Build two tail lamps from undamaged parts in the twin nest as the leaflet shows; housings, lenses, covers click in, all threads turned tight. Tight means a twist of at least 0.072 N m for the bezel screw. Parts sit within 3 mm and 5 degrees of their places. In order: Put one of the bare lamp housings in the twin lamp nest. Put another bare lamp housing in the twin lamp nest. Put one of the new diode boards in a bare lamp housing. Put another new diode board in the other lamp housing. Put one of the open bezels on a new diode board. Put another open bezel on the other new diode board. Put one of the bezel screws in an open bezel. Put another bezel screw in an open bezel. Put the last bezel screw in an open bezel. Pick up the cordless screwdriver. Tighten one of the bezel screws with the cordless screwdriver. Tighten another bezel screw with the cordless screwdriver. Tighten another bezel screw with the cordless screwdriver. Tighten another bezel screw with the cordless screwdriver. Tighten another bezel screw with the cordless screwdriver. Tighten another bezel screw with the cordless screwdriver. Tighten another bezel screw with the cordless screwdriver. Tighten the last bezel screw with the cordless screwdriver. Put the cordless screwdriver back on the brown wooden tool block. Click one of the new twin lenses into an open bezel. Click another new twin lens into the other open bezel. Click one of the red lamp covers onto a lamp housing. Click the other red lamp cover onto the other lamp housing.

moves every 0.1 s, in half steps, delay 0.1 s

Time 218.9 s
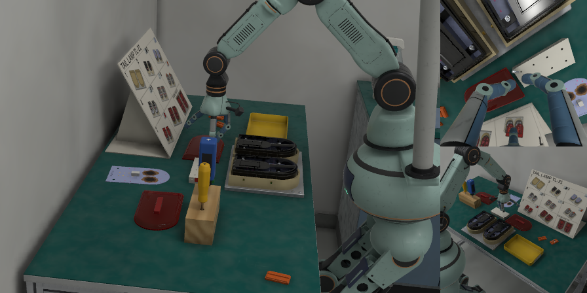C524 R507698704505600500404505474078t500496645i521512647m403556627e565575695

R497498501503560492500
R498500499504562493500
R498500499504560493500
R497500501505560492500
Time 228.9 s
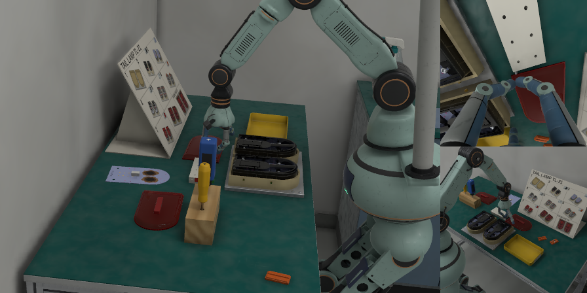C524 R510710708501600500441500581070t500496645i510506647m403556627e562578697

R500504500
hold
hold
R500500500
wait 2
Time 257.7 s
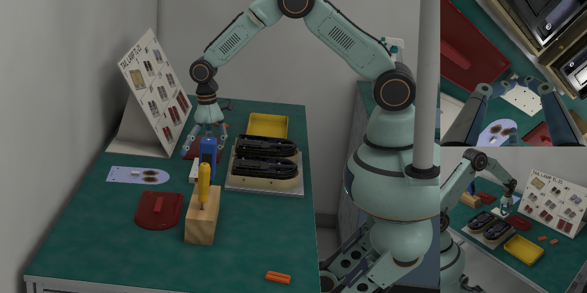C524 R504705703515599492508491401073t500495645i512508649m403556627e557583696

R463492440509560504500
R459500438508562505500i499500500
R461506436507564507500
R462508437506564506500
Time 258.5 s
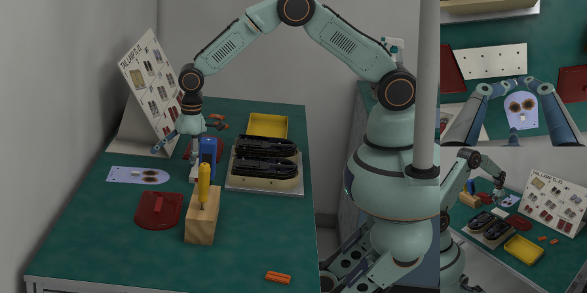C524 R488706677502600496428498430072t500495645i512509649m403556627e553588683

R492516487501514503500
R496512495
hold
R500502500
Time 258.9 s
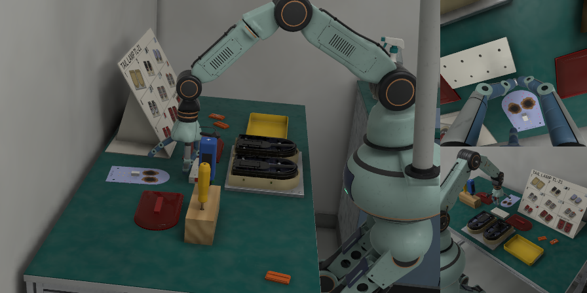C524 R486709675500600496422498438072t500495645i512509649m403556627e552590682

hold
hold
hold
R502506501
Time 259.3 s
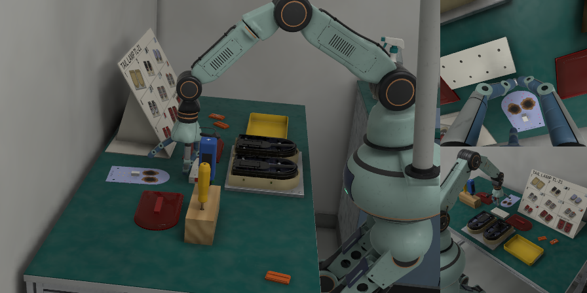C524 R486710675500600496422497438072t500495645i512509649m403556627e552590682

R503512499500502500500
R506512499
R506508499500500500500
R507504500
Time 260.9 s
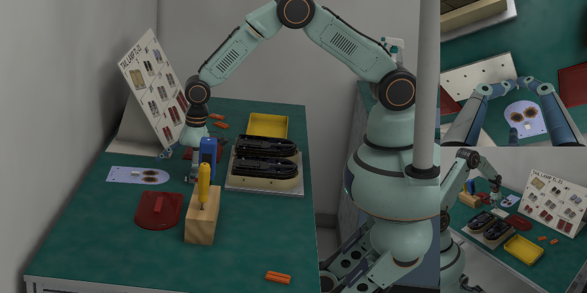C524 R492712674500600496421498438072t500495645i512509649m403556627e554588681

R507502500
hold
Ri499500500
Rt500499501
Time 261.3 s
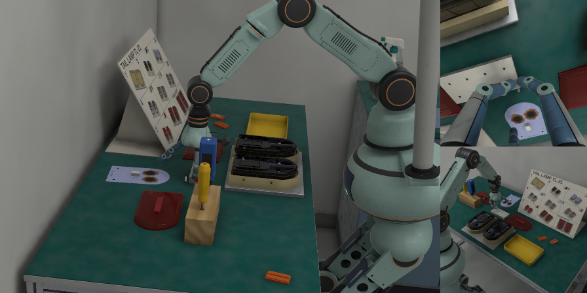C524 R493712674500600496421497438072t500495645i511509649m403556627e554587681

Rt500498501
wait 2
R500488500t500499500i499500500
R503474499498502496500
R508458491488512485500t500501499
R513450480477520473500
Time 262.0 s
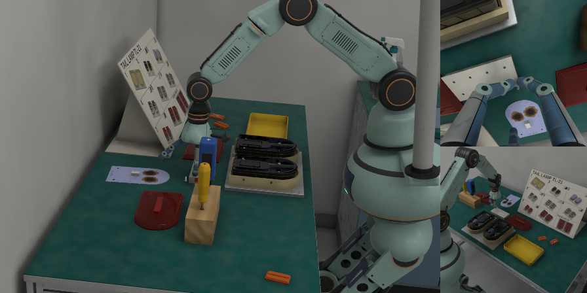C524 R495707673504600492419499441072t500495645i510509649m403556627e555585682

R516452472469526463500
R520456470467528455500
R520462470470528451500
R521468468472528451500
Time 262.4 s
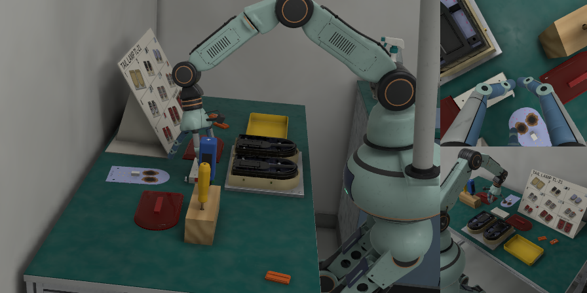C524 R499697666530590468411515458071t500495644i510509649m403556627e552590686

R518478473476524456500
R514488478481518464500
R509502487486510477500
R506510494493506488500
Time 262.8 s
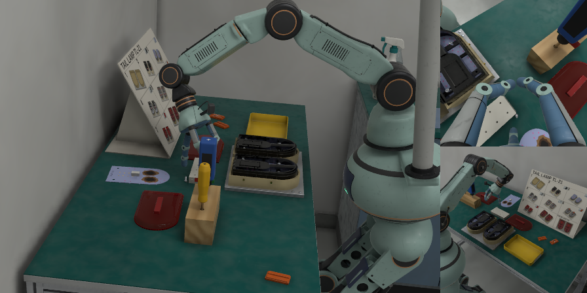C524 R503694661546575452412533467071t500495644i510509649m403556627e547599688

R502508497497502493500
R501504498
hold
hold
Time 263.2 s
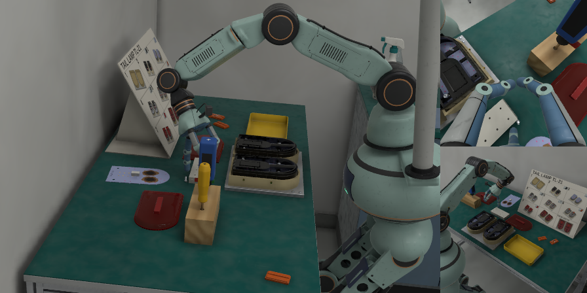C524 R503695661548573451412535467071t500495644i510509649m403556627e546601689

hold
R500508500
R500516500
R498520499
R498520499
R499518497
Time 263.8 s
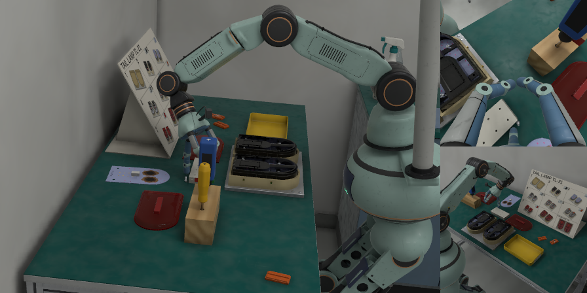C524 R503698660548573451412535467071t500495644i510509649m403556627e545604689

R499512494
R499506490
R499502490
R499500490
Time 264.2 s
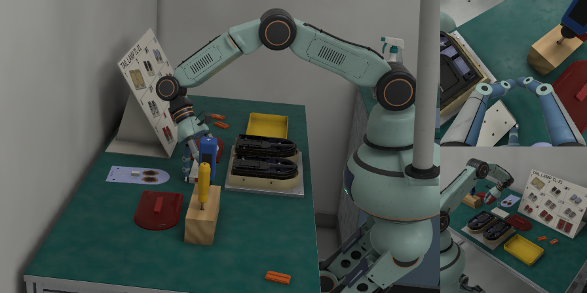C524 R503701659548573451412535467071t500495644i510509649m403556627e544605688

R498500489
R499500487
R499502487
R498502489
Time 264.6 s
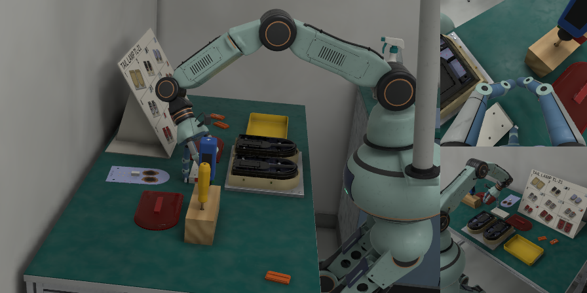C524 R503701657548573451412535467071t500495644i510509649m403556627e544605686

R499504490m500501499
R499504490
R498506489m500502499
R499506487498500499500m500504498
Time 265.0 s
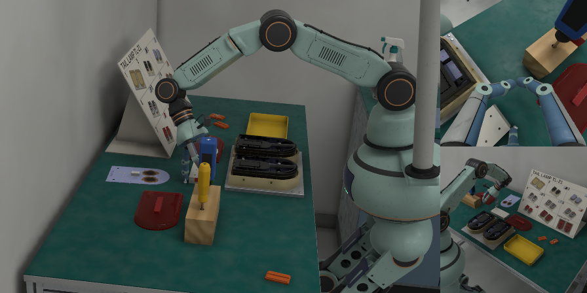C524 R502701655547574451412535468071t500495644i510509649m403555627e544605685

R500506486m500506497
R500506486m501506498
R500506486m502505499
R499506487m500501499
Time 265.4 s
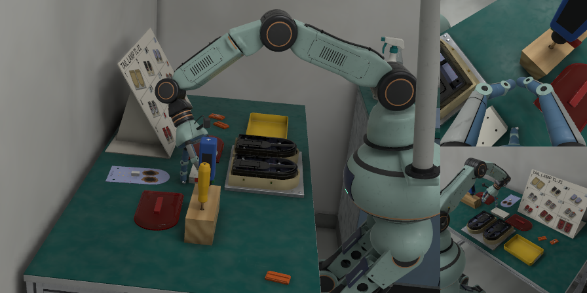C524 R502701652546574452412534468072t500495644i510509649m403560625e544606684

R498502489m499496501
R498500489m498495501
R498500489
R498496492
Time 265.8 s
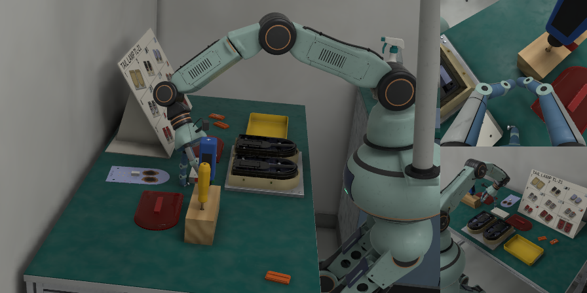C524 R501702650547573451412535467071t500495644i510509649m403557627e544607683

R499492494
R500482500
R499474504
R500474507
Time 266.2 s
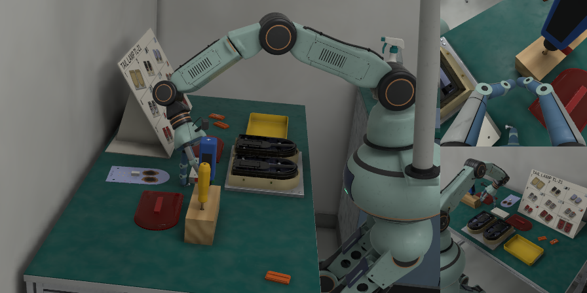C524 R501699649547573451412535467071t500495644i510509649m402556627e544605683

R501482506
R501490503
R502494501
R500498500
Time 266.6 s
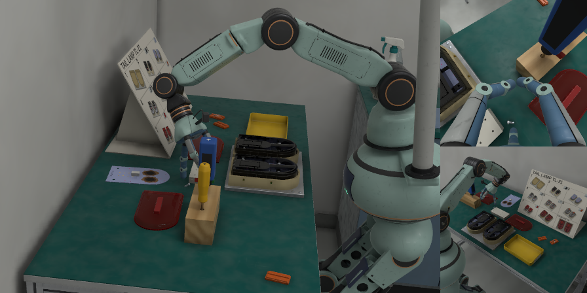C524 R501696650547573451412535467071t500495644i510509649m402556627e545603683

hold
hold
hold
Rt500493503i500497498m508496508
Rm521489517
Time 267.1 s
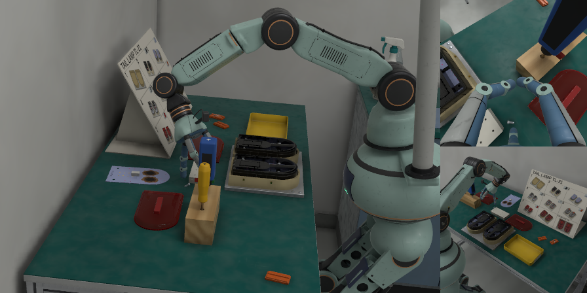C524 R501696650547573451412535467071t500494645i510509649m403555628e545603683

Rt500494502m521488516
Rm524486515
Rm525485512
Rm526485509
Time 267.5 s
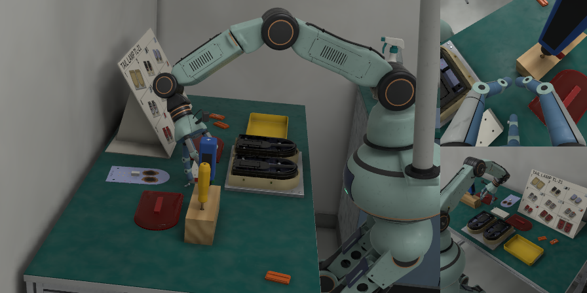C524 R501696650547573451412535467053t500488647i510506647m430540647e545603683

Rm526485506
Rm526485503
Rm526485500
Rm526485497
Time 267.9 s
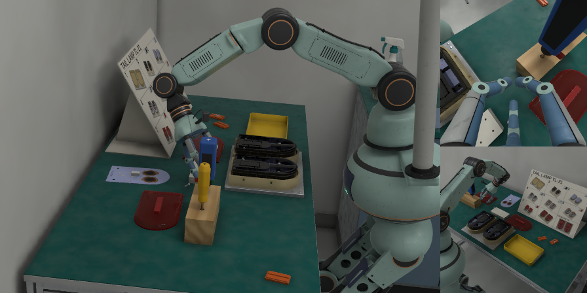C524 R501696650547573451412535467029t500488647i510506647m461522653e545603683

Rm525485495
Rm521488494
hold
hold
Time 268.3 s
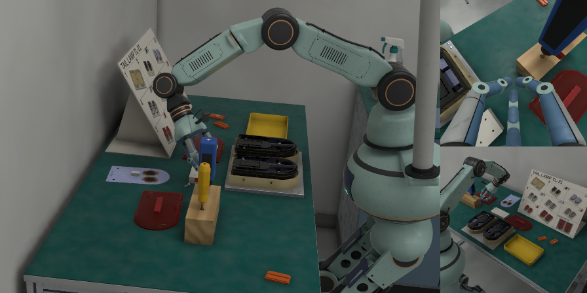C524 R501696650547573451412535467009t500488647i510506647m487507648e545603683

hold
hold
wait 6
R499494502504504498500
R498490503509510497500
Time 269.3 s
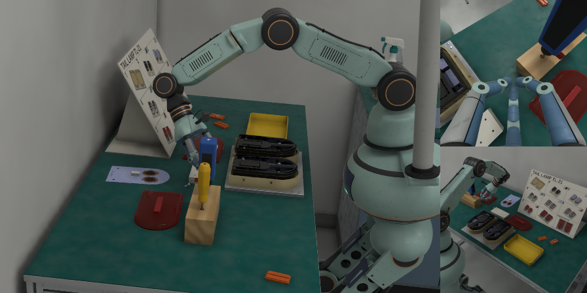C524 R501695650547573451412536469007t500488647i510506647m490506647e545603683

R496492507520522494500
R493498510530532491500
R491502513533540490500
R490506515535544490500
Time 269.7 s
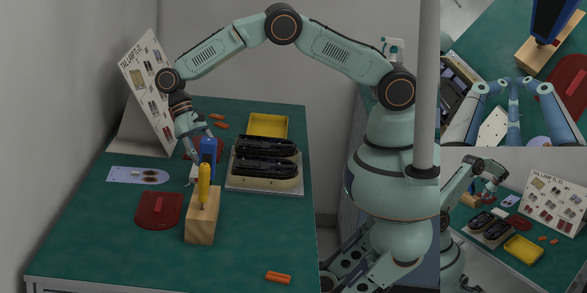C524 R500695652542580456411545496007t500488647i510506647m490506647e547599683

R489506517537548491500
R490510515537550491500
R490510515536550492500
R490510515535550494500
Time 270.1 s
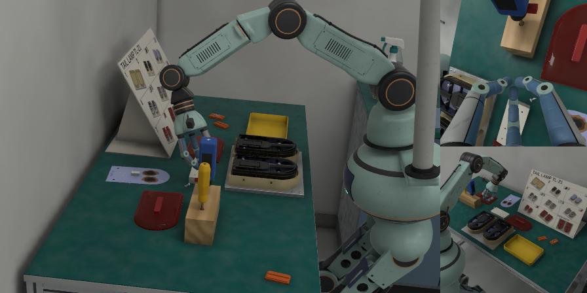C524 R497697656533588465421546541007t500488647i510506647m490506647e549594682

R490512515534552496500
R491512513530554498500
R491512513529554500500
R490514515529554500500
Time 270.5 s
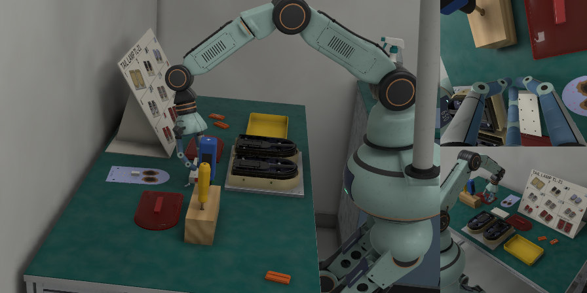C524 R495700659523594476446533577007t500488647i510506647m490506647e552591680

R490514515528556501500
R490514515524556504500
R491514513523556505500
R491516513522556507500
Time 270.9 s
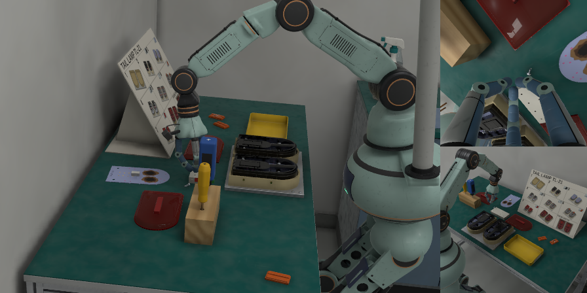C524 R492703663513598486483516597008t500488647i510506647m490506647e553589679

R490518515521556509500
R491518513519554508500
R491520511516548508500
R493520510513538509500
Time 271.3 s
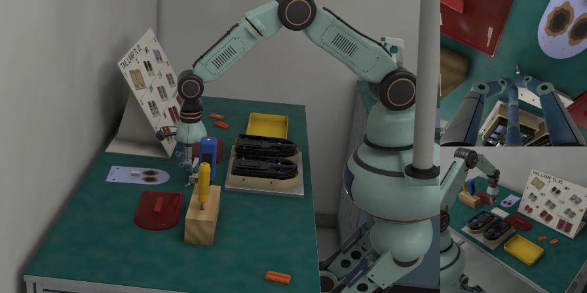C524 R490707666504600497522502597008t500488647i510506647m490506647e553588677

R496518507507524507500
R498516503502512504500
R502512501502506501500
hold
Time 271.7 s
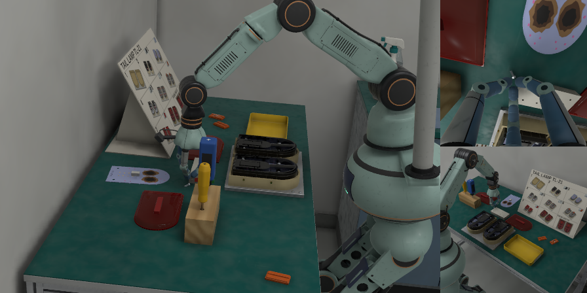C524 R489711667501600500534500594008t500488647i510506647m490506647e553589677

hold
hold
hold
R499506502
R500510500
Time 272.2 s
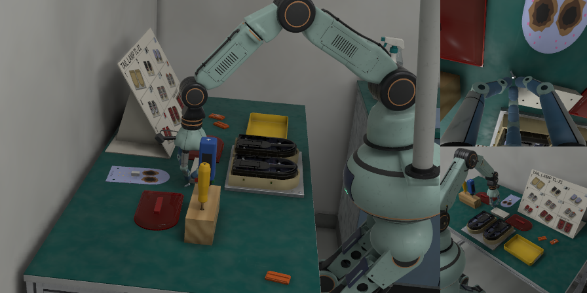C524 R489711667501600500534500594008t500488647i510506647m490506647e553590677

R500512500
R500512500
R500514500
R500514500
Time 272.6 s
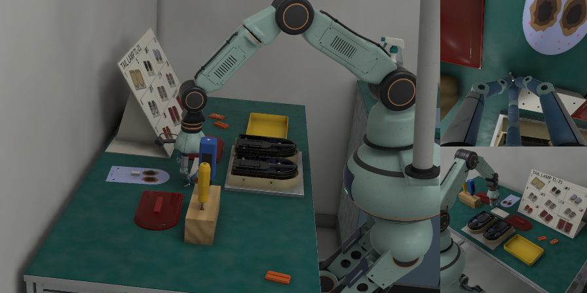C524 R489714667501600500534500594008t500488647i510506647m490506647e552591676

R500512500
R500512500
R499510497
R497508493
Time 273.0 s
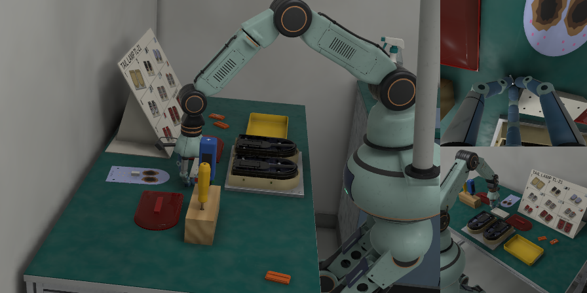C524 R489717667501600500534500594008t500488647i510506647m490506647e551593676

R497504491
R496500488
R494500487i501499500
R494500487
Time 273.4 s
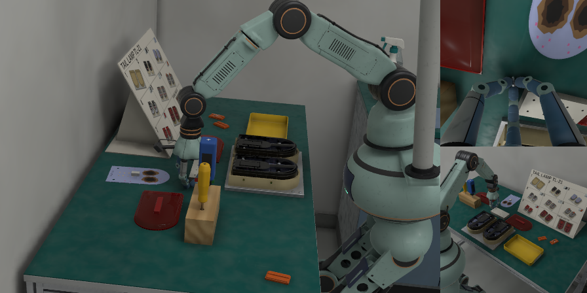C524 R489717665501600500534500594007t500488647i510506647m490506647e550594675

R497500486
R497500486
R496502488i500501500
R496502488
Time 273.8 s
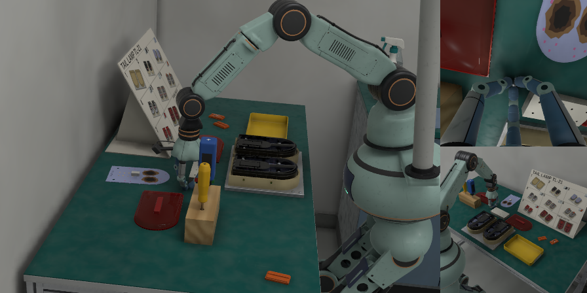C524 R488717662501600500534500594007t500489647i510506647m490506647e550595673

R496500488
R496500488
R498492492
R499480497i500499500
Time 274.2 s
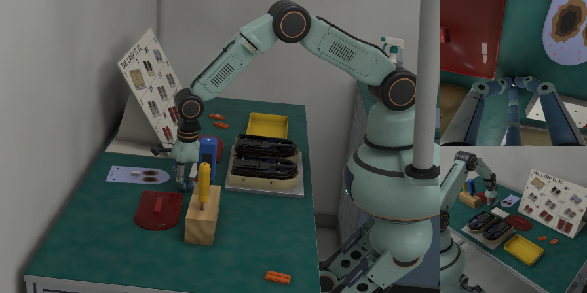C524 R487716660501600500534500594008t500489647i510506647m490506647e550595672

R500474500
R500476500
R500478500
R500482500
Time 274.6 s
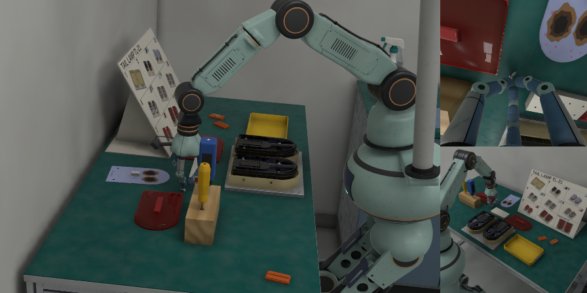C524 R487711660500600500534500594008t500489647i510506647m490506647e552592673

R500490500
R500496500
R500498500
hold
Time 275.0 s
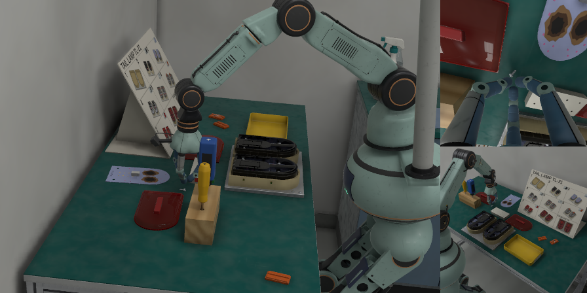C524 R487710659501600500534500594007t500489647i510506647m490506647e552591673

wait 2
Rt500496501i503502501m497502501
Rt500480506i517510506m483510506
Rt500456506i539523506m461523506
Rt500441500i553530500m447530500
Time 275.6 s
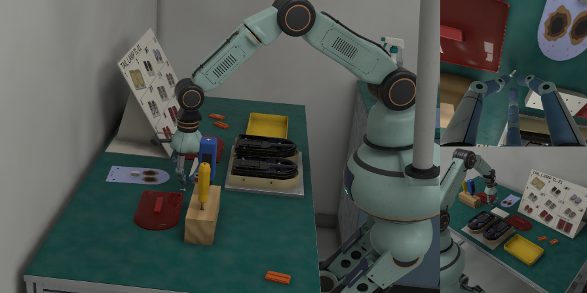C524 R487710660501600500534500594043t500469652i525514652m475514652e552591673

Rt500448494i546527494m454527494
hold
hold
Rm495503498
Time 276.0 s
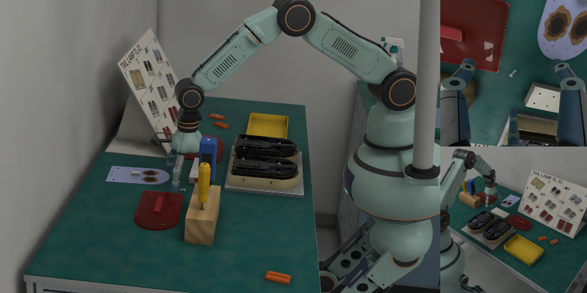C524 R487710660501600500534500594142t500418647i569540647m431540647e552591673

hold
hold
hold
R500494500500506500500t500513500i489494500m511493500
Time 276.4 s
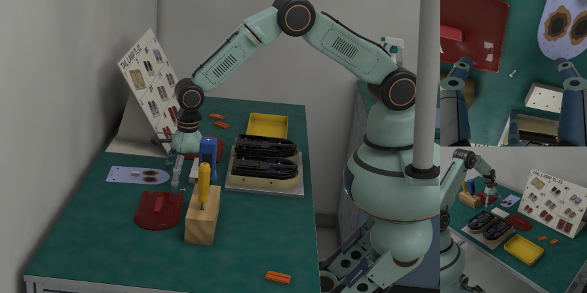C524 R487710660501600500534500594142t500417646i571541646m429541646e552591673

R500488500500514500500
R499480497500526500500t500512500i490494500m510494500
R499472497500538500500t500507500i491494500m510495500
R499470497500548500500t500506500i490494500m510494500
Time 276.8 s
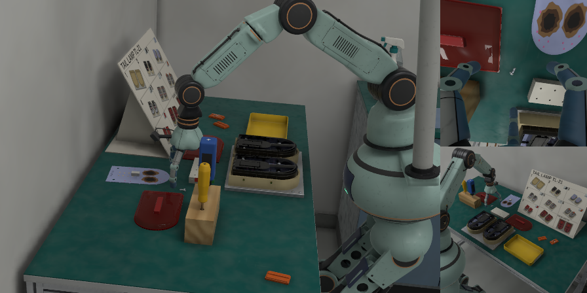C524 R487705659500600500551500586120t500432647i558534647m441534647e554589673

R502474497500554500500t500505500i490494500m510494500
R501488496500556500500t500506500i490494500m510494500
R499508497500552500500t500507500i490494500m510494500
R499532497500538500500t500508500i490494500m510494500
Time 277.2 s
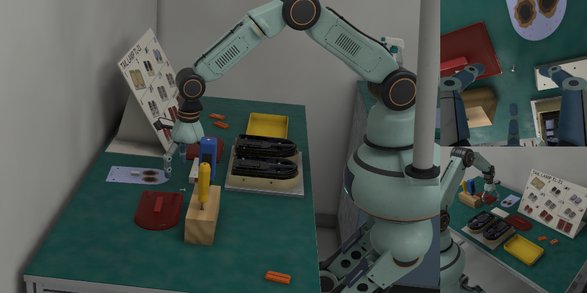C524 R487703658500600500581500558096t500439647i546526647m454527647e555587673

R500548500500522500500t500508500i490494497m510494497
R500540500t500509500i490494493m510494493
R500524500500502500500t500509500i490494489m510494490
R500510500t500508500i489494489m511494489
